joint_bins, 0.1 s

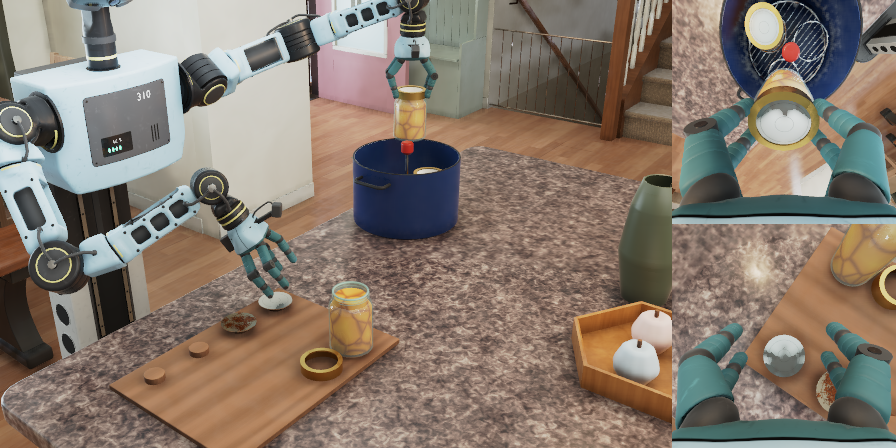R joints 35 12 -54 108 22 -86 117, 483 50 86, 47 32 -83, 56 -83 0, 87, tips 18 -51 131, 19 52 131, -19 52 131, -19 -52 131. L joints 146 79 -126 63 -91 112 -160, 384 625 307, -1 0 -100, -77 -64 1, 58, tips 19 37 131, 19 -38 131, -19 -37 131, -19 36 131. Torso joints 794. Base. Camera 1426 -877 808, -59 69 -42, 76 64 -2

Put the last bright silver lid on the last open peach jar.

126 129 127 126 126 132 128 177 128 130 128 128 126 128 128 126 128 128 130 128 123 136 127 136 127 120 131 99 128 128 128 128 128 128 128 128 129 128 128 128 128 128 128 128
